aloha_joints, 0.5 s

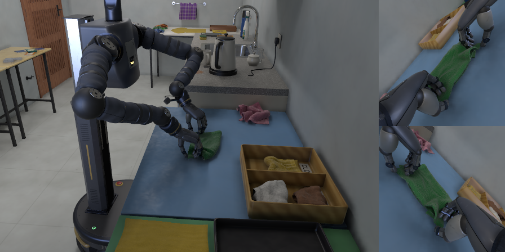R joints 46 73 -85 125 18 -39 61, 423 -248 17, 7 3 -100, 93 36 8, 20, tips 15 30 124, 21 65 125, 4 65 126, -12 64 122, -28 66 109. L joints 71 17 -110 113 19 -70 91, 421 -52 18, 6 -3 -100, -90 43 -7, 19, tips 15 -30 124, 21 -65 126, 4 -64 125, -13 -63 122, -28 -65 109. Torso joints 689. Base. Camera 558 -1333 670, -11 89 -43, 99 14 2
[1.234, 0.305, -1.928, 1.971, 0.328, -1.219, 1.585, 0.20, 0.015, -0.030, 0.124, 0.021, -0.065, 0.126, 0.004, -0.064, 0.125, -0.013, -0.063, 0.122, -0.028, -0.065, 0.109, 0.801, 1.277, -1.484, 2.178, 0.315, -0.683, 1.063, 0.21, 0.015, 0.030, 0.124, 0.021, 0.065, 0.125, 0.004, 0.065, 0.126, -0.012, 0.064, 0.122, -0.028, 0.066, 0.109, 0.689, 0.000, 0.000, 0.000]

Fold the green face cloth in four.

[1.233, 0.305, -1.930, 1.967, 0.333, -1.216, 1.583, 0.02, 0.015, -0.038, 0.124, 0.021, -0.054, 0.125, 0.004, -0.054, 0.125, -0.013, -0.051, 0.122, -0.028, -0.053, 0.109, 0.798, 1.275, -1.487, 2.173, 0.316, -0.683, 1.062, 0.04, 0.015, 0.037, 0.124, 0.021, 0.055, 0.125, 0.004, 0.056, 0.125, -0.012, 0.054, 0.122, -0.028, 0.054, 0.109, 0.689, 0.000, 0.000, 0.001]
